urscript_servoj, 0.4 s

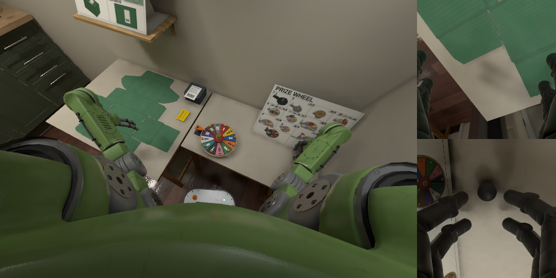R joints 43 -2 38 64 136 125 -70, 395 -487 39, 0 1 -100, -96 29 0, 38, tips 18 -27 147, 18 27 147, -18 27 146, -18 -27 146. L joints 42 -11 69 52 125 141 -147, 399 484 147, 0 0 -100, 64 -77 0, 126, tips 18 74 147, 18 -74 147, -18 -74 147, -18 74 147. Torso joints 727. Base. Camera 94 5 792, 43 3 -90, 8 -100 0
servoj([0.7507, -0.0420, 0.6707, 1.1254, 2.3799, 2.1891, -1.2243]) # right
rq_move(178) # right
set_thumb([0.018, -0.027, 0.147]) # right
set_index([0.018, 0.027, 0.147]) # right
set_middle([-0.018, 0.027, 0.146]) # right
set_ring([-0.018, -0.027, 0.146]) # right
servoj([0.7365, -0.2004, 1.2096, 0.9060, 2.1841, 2.4675, -2.5688]) # left
rq_move(0) # left
set_thumb([0.018, 0.074, 0.147]) # left
set_index([0.018, -0.074, 0.147]) # left
set_middle([-0.018, -0.074, 0.147]) # left
set_ring([-0.018, 0.074, 0.147]) # left
set_torso([0.727])
set_base([0.000, 0.000, 0.0000])

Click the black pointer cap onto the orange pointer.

servoj([0.7490, -0.0238, 0.6093, 1.1130, 2.4321, 2.1022, -1.1712]) # right
rq_move(207) # right
set_thumb([0.018, -0.019, 0.145]) # right
set_index([0.018, 0.018, 0.145]) # right
set_middle([-0.018, 0.019, 0.145]) # right
set_ring([-0.018, -0.019, 0.145]) # right
set_base([0.000, 0.000, 0.0002])
